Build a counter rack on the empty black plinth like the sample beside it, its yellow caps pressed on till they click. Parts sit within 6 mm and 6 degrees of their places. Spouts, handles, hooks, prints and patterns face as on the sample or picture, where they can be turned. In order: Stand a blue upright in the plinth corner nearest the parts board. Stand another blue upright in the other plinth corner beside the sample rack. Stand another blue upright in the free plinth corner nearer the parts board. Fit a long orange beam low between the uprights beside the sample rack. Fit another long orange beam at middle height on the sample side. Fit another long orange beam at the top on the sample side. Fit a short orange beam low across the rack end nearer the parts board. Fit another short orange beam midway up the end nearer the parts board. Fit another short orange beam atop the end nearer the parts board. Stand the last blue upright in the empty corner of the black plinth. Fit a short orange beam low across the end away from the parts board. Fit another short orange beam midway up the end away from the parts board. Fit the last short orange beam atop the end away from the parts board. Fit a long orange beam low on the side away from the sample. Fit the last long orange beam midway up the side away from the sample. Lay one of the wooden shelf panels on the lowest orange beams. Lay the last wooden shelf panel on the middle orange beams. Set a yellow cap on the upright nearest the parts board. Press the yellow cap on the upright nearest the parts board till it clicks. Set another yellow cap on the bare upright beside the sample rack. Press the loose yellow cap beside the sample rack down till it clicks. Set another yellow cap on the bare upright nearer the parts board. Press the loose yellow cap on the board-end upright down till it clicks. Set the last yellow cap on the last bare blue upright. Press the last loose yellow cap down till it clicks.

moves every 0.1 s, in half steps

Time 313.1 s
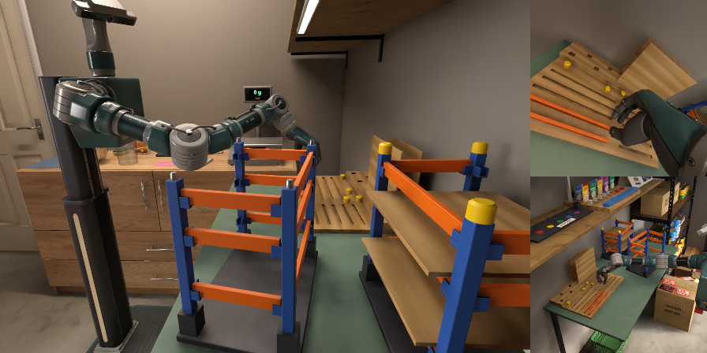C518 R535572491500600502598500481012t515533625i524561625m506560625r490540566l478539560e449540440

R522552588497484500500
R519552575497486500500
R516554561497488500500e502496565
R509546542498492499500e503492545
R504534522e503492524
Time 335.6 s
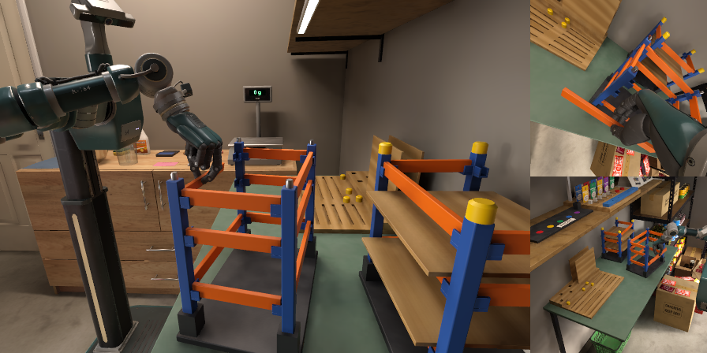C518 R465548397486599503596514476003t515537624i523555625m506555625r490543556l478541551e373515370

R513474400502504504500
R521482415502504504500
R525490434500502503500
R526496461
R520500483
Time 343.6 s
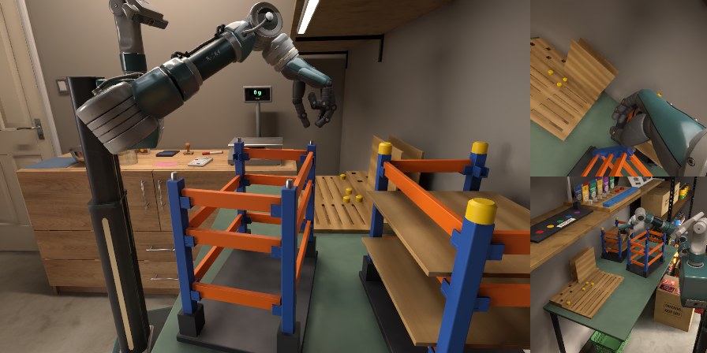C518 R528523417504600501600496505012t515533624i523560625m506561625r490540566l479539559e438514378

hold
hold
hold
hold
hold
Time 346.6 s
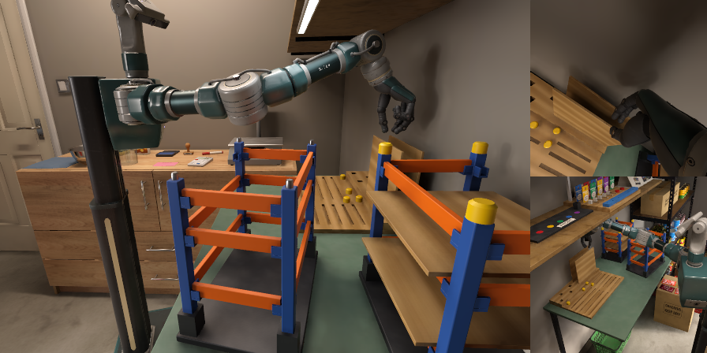C518 R585534448495600505600505498012t515533624i523560625m506561625r490540566l479539559e487510424

R505528549490508496500
R500522524494504498500
R498514509
hold
hold
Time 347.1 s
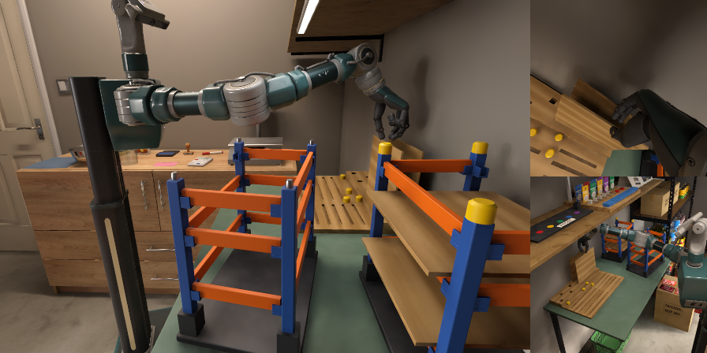C518 R586539455497600500600503494012t515533624i523560625m506561625r490540566l479539559e488511427

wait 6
R495496503
hold
hold
hold
R497506500
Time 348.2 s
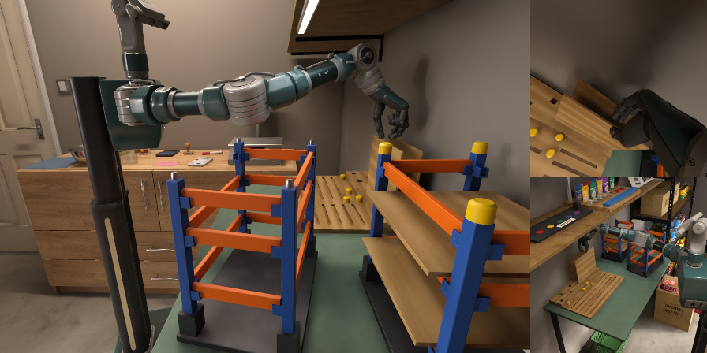C518 R586539455497600500600503494012t515533624i523560625m506561625r490540566l479539559e488511427

R496516502
R496526502499502502500
R497530503
R497526503
R497520503
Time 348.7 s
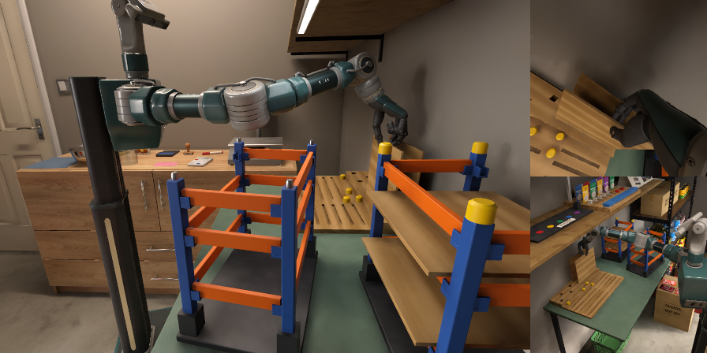C518 R586545455496600499600504493012t515533624i523560625m506561625r490540566l479539559e488514427

R497508500
hold
hold
Rt500502500i501498500m500498500
Rt500504500i501496500m500496500
Ri500496500m500496500
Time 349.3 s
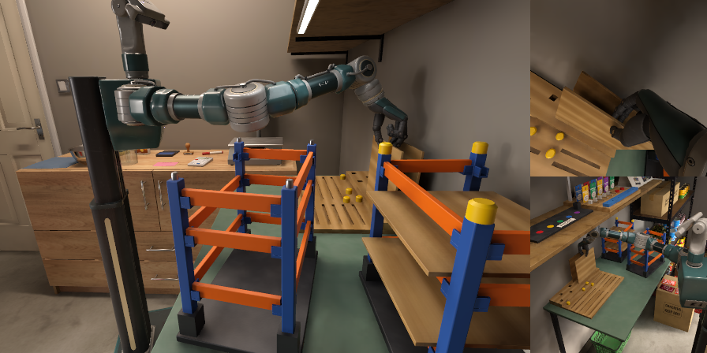C518 R586546455496600499600504493009t515535624i524558625m506559625r490540566l479539559e488514426

Rt500504500i500495500m500495500
Rt500504500i500495500m500495500
Rt500499500i500499500m500495500
Rt501510496i498495498m499496498r500500499
Rt504532484i496486493m499488492r500500497l500500498
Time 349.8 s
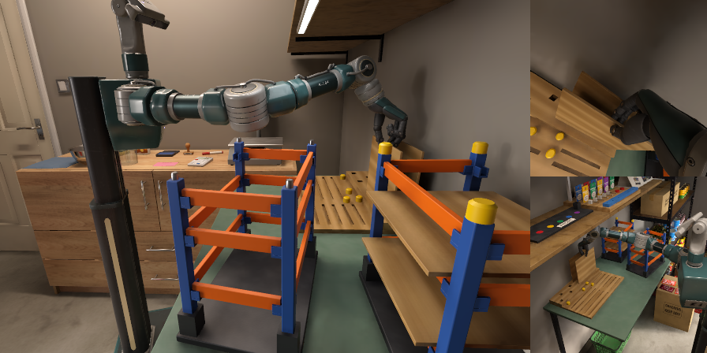C518 R586546455496600499600504493003t515536624i524554625m506554626r490540566l479539559e488514426

Rt507547469i495477487m498479485
Rt509549465i494474486m498476484r500500497l501500497
Ri495474485r500500497
Rl501501498
Rr500500497l501501498
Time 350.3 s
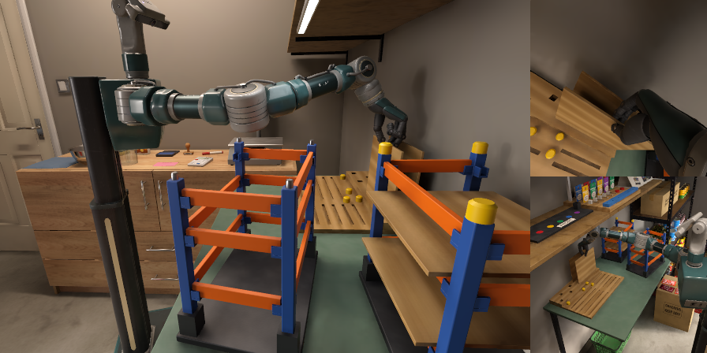C518 R586547455496600499600504493000t515540623i523554625m506554624r490540561l479540555e488514426

Rm498476484l500500498
Rr500501497l500500498
R496494502
R496486502t508547466r500501498l500501498
R495472503
R495452503
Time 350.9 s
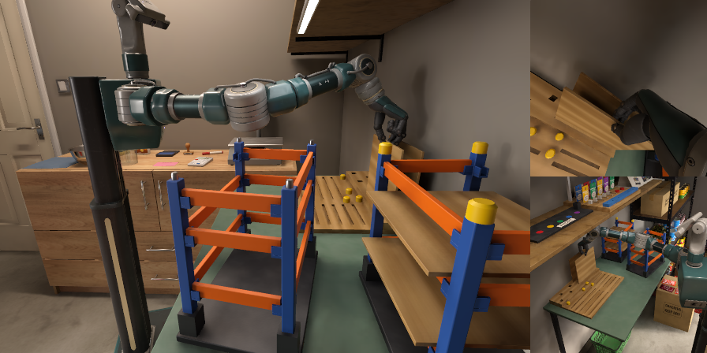C518 R586545455496600499600504493000t515540623i523554625m506554624r490541557l478541552e488514427

R492440501r500501499l500501499
R474444491499500502500
R452456476496500502500
R426468463495500503500r499501499e470492434
R410476457493500505500e459494422
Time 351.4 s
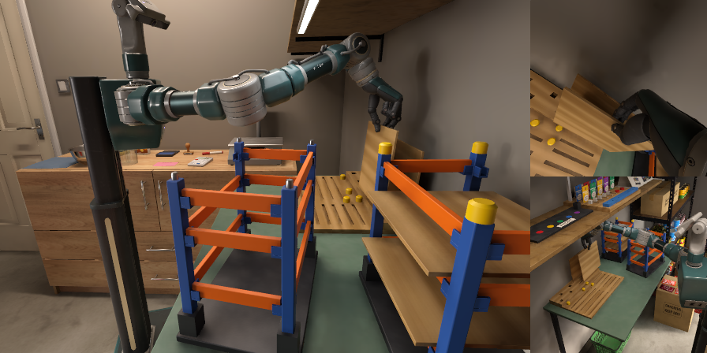C518 R578533451495600497600505493000t515540623i523554625m506554624r490542556l478542551e484510419

R397484460495496506500
R389490472495490509500
R384498490496482510500
R383504507498476511500
R385510522501470514500
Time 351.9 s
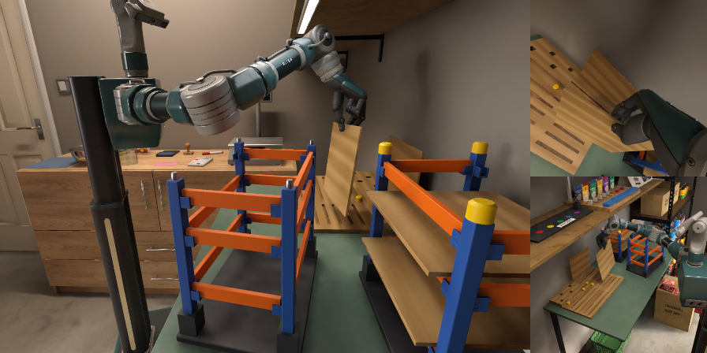C518 R550531444490599492599510504000t515540623i523554625m506554624r489543556l478542551e470511399

R388514535503466515500
R391512543501464517500
R394506551500462518500e478496483
R401492562500462518500
R407480570499462520500
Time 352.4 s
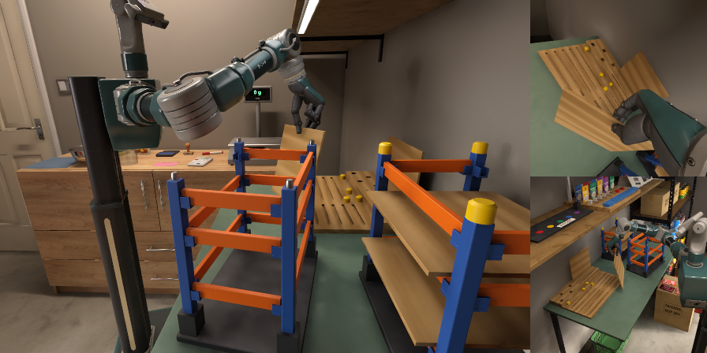C518 R523533455480597488591523534000t515540623i523554625m506554624r489543556l478542551e464512393

R418468582496464520500
R431462591493464520500
R445468603491464519500
R455482607491466516500
R466496597491470513500e550478570
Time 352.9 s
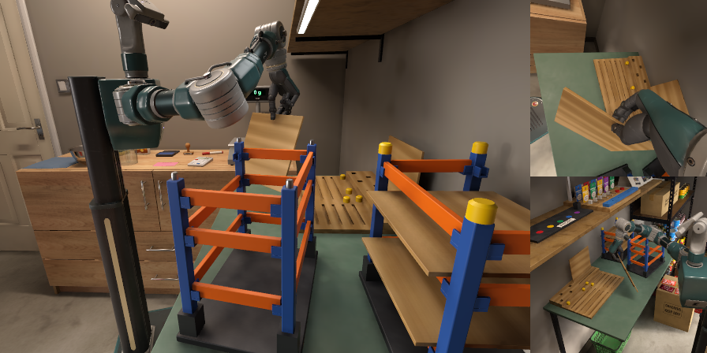C518 R507526478471592474571539558000t515540623i523554625m506554624r489543556l478542551e477508408

R473502580492476512500e534468556
R483502554495484509500e521476540
R490502533499490504500
R494502516499496502500
hold
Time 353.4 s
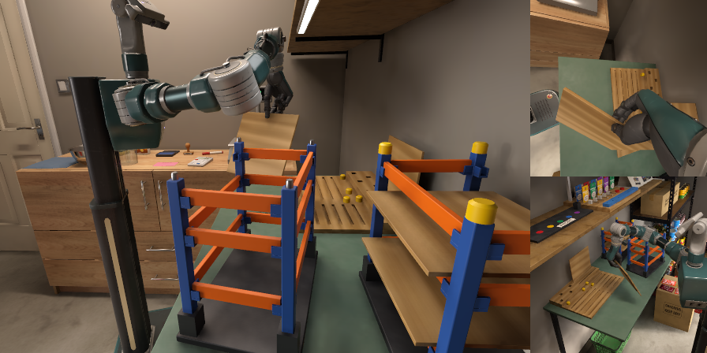C518 R503527491469589467560545566000t515540623i523554625m506554624r489543556l478542551e483503418

hold
R499498502500500500500
hold
B499500500
B494500494
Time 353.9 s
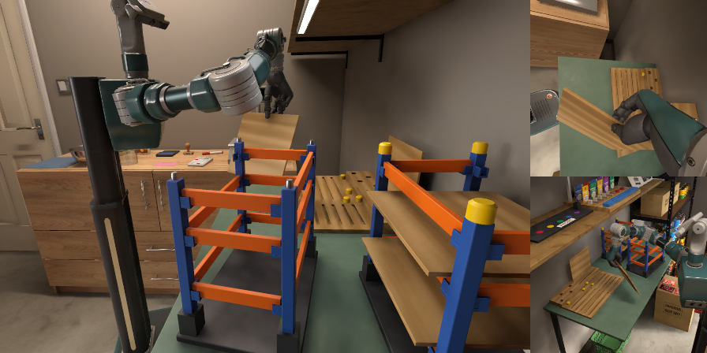C518 R503527491469589467560545566000t515540623i523554625m506554624r489543556l478542551e483504418

R496496502 B485499484
B473498471
B461497459
B451497448
B444497440
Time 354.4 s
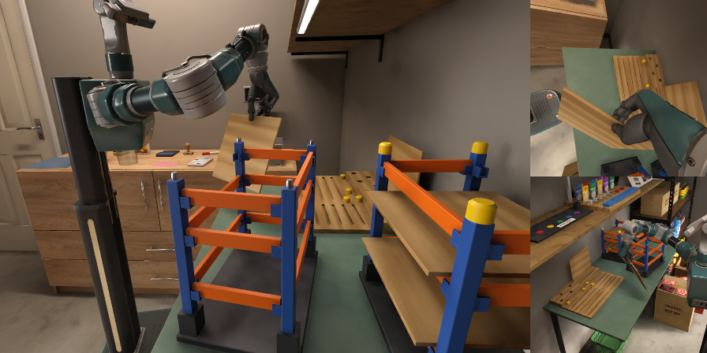C518 R491527476466589470566545560000t515540623i523554625m506554624r489543556l478542551e459503402

B438497433
Rt508547467m498476483 B434497429
B431497425
B430498425
B431498426
